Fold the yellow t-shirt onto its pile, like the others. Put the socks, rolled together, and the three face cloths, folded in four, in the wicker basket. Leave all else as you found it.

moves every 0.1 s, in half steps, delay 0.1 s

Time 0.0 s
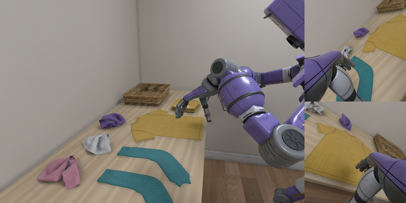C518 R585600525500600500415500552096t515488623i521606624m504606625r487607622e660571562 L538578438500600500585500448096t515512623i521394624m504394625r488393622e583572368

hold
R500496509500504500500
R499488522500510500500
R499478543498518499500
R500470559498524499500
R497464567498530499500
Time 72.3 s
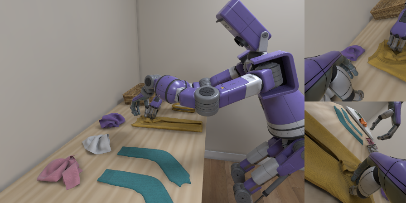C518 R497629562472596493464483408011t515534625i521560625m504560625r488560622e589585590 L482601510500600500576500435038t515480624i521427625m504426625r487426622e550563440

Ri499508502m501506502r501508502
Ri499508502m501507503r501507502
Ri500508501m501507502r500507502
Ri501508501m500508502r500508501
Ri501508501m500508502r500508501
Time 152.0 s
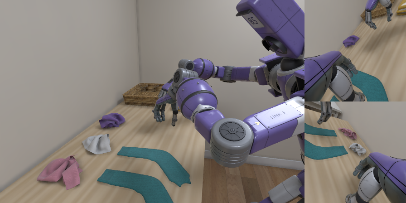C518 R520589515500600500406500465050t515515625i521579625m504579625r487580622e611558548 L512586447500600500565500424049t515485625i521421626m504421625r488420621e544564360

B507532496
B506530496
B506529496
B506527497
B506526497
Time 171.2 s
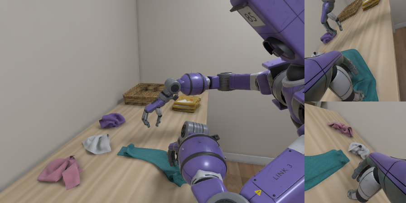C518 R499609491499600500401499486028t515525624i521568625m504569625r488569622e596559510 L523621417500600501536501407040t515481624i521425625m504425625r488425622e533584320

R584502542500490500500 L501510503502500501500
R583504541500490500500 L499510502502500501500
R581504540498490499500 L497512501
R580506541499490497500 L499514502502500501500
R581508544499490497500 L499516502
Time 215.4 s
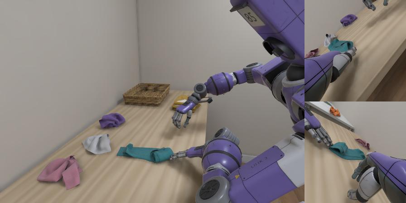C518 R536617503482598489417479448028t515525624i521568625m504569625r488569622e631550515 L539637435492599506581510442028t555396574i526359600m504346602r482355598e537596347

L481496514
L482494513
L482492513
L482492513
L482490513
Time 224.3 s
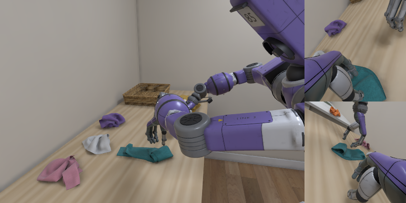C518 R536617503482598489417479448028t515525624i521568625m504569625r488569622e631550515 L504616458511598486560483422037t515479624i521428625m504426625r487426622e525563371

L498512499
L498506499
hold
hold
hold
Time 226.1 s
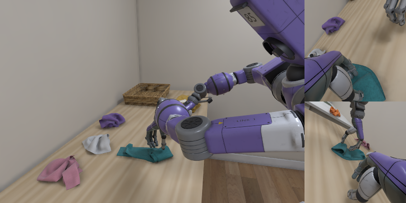C518 R536617503482598489417479448028t515525624i521568625m504569625r488569622e631550515 L504622458511598486560483422038t515480624i521427625m504426625r487426622e526566372

L500520500
L500514500
hold
L500502500
hold
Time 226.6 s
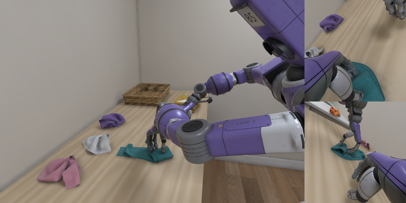C518 R536617503482598489417479448028t515525624i521568625m504569625r488569622e631550515 L504626458511598486560483422038t515480624i521427625m504426625r487426622e527568372

hold
Lt500496500i500504500m500505500r500505500
hold
L500502500t500496500i500504500m500505500r500505500
Lt500496500i500504500m500505500r500505500
Li500504500m500505500r500505500
Lt500496500i500504500m500505500r500505500
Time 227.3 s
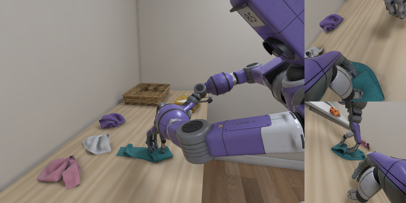C518 R536617503482598489417479448028t515525624i521568625m504569625r488569622e631550515 L504626458511598486560483422028t515475624i521432625m504432625r487432622e527568372

Lt500496500i500504500m500505500r500505500
Lt500496500i500504500m500505500r500505500
Lt500496500i500504500m500505500r500505500
Lt500496500i500504500m500505500r500505500
Lt500496500i500504500m500505500r500505500
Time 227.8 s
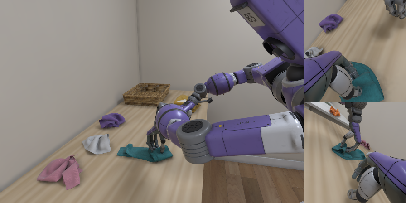C518 R536617503482598489417479448028t515525624i521568625m504569625r488569622e631550515 L504626458511598486560483422016t515470624i521438625m504440626r487440622e527568372

Lt500496500i500504500m500506500r500505500
Lt500495500i500505500m500506500r500506500
Lt500495500i500505500m500506499r500506500
Lt500494500i500505500m500507499r500506500
Lt500493499i500506500m500507499r500505500
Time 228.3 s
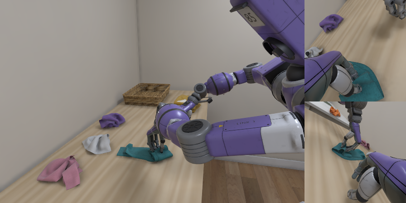C518 R536617503482598489417479448028t515525624i521568625m504569625r488569622e631550515 L504626458511598486560483422006t515466625i521444626m504447626r487448622e527568372

Lt500496499i500507499
Li500508498m500503498
L500500500t500488497m500505498
Lt501480494i499508496m500506496
Lt502475492i499511495m501508496
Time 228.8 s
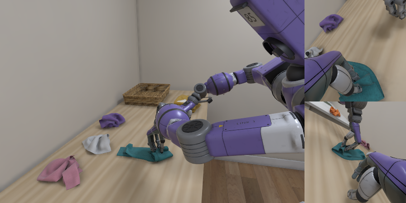C518 R536617503482598489417479448028t515525624i521568625m504569625r488569622e631550515 L504626458511598486560483422003t515467626i521448626m504450627r487453622e527568372

hold
hold
hold
hold
hold
L500502500
hold
hold
hold
L500502500
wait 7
L501494498498500499500
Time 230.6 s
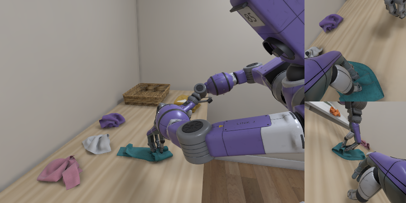C518 R536617503482598489417479448028t515525624i521568625m504569625r488569622e631550515 L504627458511598486560483422001t516465626i522447626m504450627r487453622e527568372

L503486499495500497500
L503478499492500493500e499476515
L501474498489500492500
L498470499487500491500
L499468502487500491500
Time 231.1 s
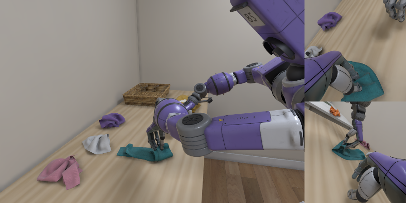C518 R536617503482598489417479448028t515525624i521568625m504569625r488569622e631550515 L504622458515597480559475423001t516465626i522447626m504450627r487453622e527565374

L497468505487500491500
L494470506487500491500
L494476506490500492500
L496484507492500493500
L498492504e508482518
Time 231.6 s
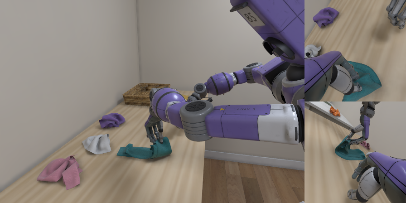C518 R536617503482598489417479448028t515525624i521568625m504569625r488569622e631550515 L504615459523593470556462426001t516465626i522447626m504450627r487453622e530558384

L499496502
hold
hold
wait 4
L503500495498500499500
L508500490495500497500
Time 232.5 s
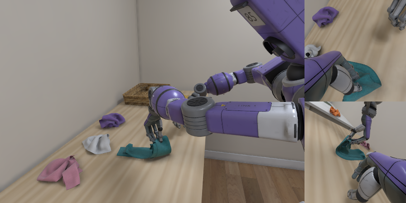C518 R536617503482598489417479448028t515525624i521568625m504569625r488569622e631550515 L503614459524592469556461427001t516465626i522447626m504450627r487453622e531556386

L513502484492500493500
L515502481490500492500
L516504479489500492500
L516504479489500492500
L516506479489500492500
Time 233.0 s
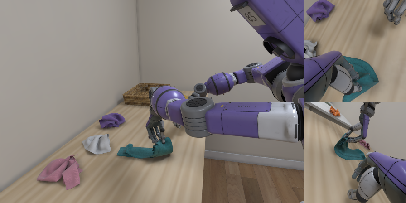C518 R536617503482598489417479448028t515525624i521568625m504569625r488569622e631550515 L507614455528588463554453430001t516465626i522448626m504450627r487453622e531556385

L514508478489500492500
L515512481489500492500
L513514484490500492500
L510520490492500493500
L502524496
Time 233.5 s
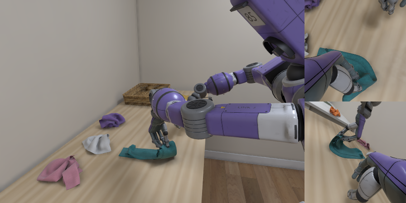C518 R536617503482598489417479448028t515525624i521568625m504569625r488569622e631550515 L511616449534582455550443434001t516465626i522448626m504450627r487453622e531558385

L494522506500500500500
L490516515
L487510520504500505500
L484506521506500506500
L482502520510500508500
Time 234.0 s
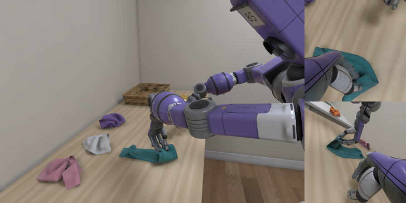C518 R536617503482598489417479448028t515525624i521568625m504569625r488569622e631550515 L509621451535582455550443435001t516465626i522448626m504450627r487453622e534559390

L483502523510500508500
L484504521511500508500
L486504522515500510500
L485504519516500513500
L483504518516500513500
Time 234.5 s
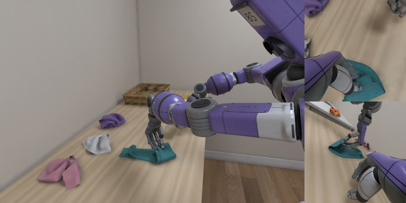C518 R536617503482598489417479448028t515525624i521568625m504569625r488569622e631550515 L505622457529588463553453430001t516465626i522448626m504450627r487453622e536560391

L489504517515500510500
L492504511511500508500
L496502507507500504500
hold
hold
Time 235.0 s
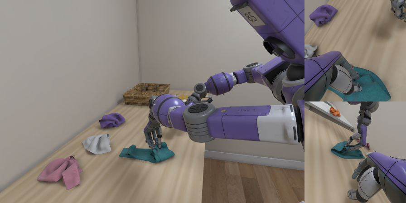C518 R536617503482598489417479448028t515525624i521568625m504569625r488569622e631550515 L502623461521594472557465425001t516465626i522447626m504450627r487453622e533561387

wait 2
Lt498497499i499497501m500496500r500496500
hold
Li499497501m501496500
Li499497501m501496500r501496500
Li499497501m500496500
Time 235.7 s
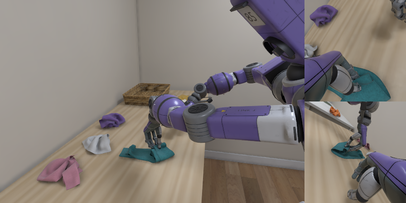C518 R536617503482598489417479448028t515525624i521568625m504569625r488569622e631550515 L502623461521594473557465425005t514464625i521443627m505444627r487449622e533561387

Li499497501m500496500r501496500
Li499497501m500496500r501496500
Li500497501m500496500
Li500497501m500496500r501496500
Li500497500m500496499r500495501
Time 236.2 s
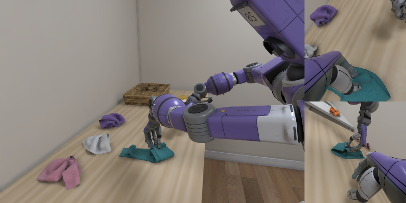C518 R536617503482598489417479448028t515525624i521568625m504569625r488569622e631550515 L502623461521594473557465425010t514462625i520437628m505438627r489444622e533561387

Li500497500m500496499r500495501
Li500497500m500496499r500495501
Li500497500m500496499r500495501
Li500497500m500496500r500495500
Li500497500m500495500r500495500
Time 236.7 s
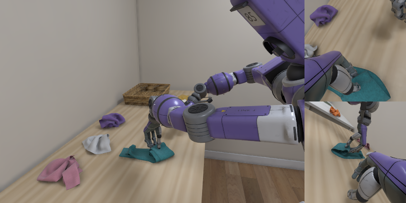C518 R536617503482598489417479448028t515525624i521568625m504569625r488569622e631550515 L502623461521594473557465425014t514462625i520433628m505432626r489436623e533561387

L500502500501500503500i500497500m500494501r500495500
L501502498506500506500i500497500m500494501r500494501
L500502496510500508500i500497500m500494501r499494501
L500502496515500510500i500497500m500495500r499494500e475506454
L504504497520500513500i500497500m500495500r499495500
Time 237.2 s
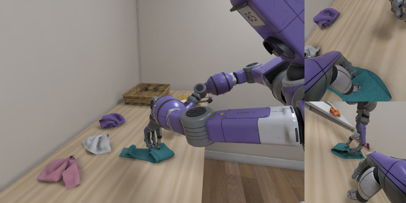C518 R536617503482598489417479448028t515525624i521568625m504569625r488569622e631550515 L502623461517596477558472424021t514462625i520429628m505423627r489427624e531563383

L505504496521500516500i500497500m500495500r500495500
L506504494521500516500i500497500m500495500r500495500
L503504495521500516500i500497500m500495500r500495500
L502504496520500513500i500497500m500495500r500495499
L504502497515500510500i500497500m500495499r500495499
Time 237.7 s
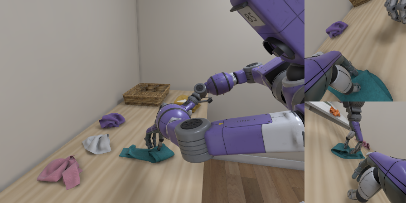C518 R536617503482598489417479448028t515525624i521568625m504569625r488569622e631550515 L502624460503600496561495421027t514462625i520424628m505415627r488419624e526566369

L504502497511500508500i500497500m500495499r500495499
Li501497500m500495499r500494499
L500502500i501497499m500495499r500494499
Li500497500r499494499
Li500497500r499495499
